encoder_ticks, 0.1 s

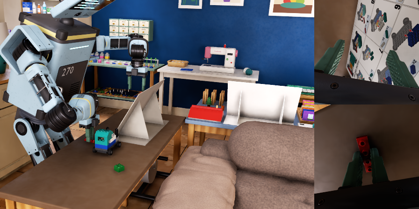R joints 63 22 -98 122 40 -93 109, 215 -44 14, 0 -1 -100, 12 99 -1, 15. L joints 110 62 -95 133 88 -87 -18, 350 250 237, 0 0 -100, 100 1 0, 70. Torso joints 464. Base. Camera 1010 -1412 655, -29 92 -28, 95 32 4
2762,2295,933,3437,2506,985,3290,15,3298,2755,971,3566,3047,1061,1843,70,464,0,0,2048

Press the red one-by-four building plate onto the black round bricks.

2772,2294,950,3464,2526,957,3298,0,3298,2755,971,3566,3047,1061,1843,70,464,0,0,2048
